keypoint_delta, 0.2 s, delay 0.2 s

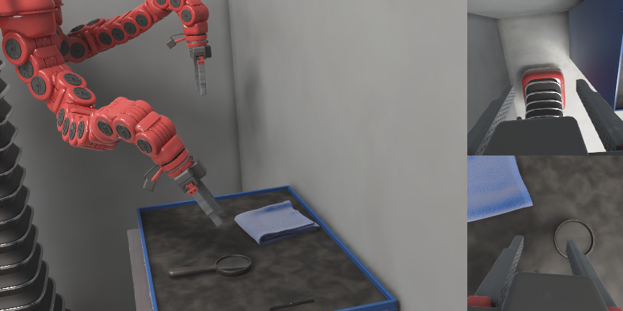R -76 532 1236, 51 86 2, 2 1 -100, 56. L -131 353 1843, 0 100 0, 22 0 -98, 80. Camera 638, -2 30 95, 100 7 0

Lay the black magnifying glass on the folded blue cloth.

R453538439512499484495498484 L500500500500500500500500500
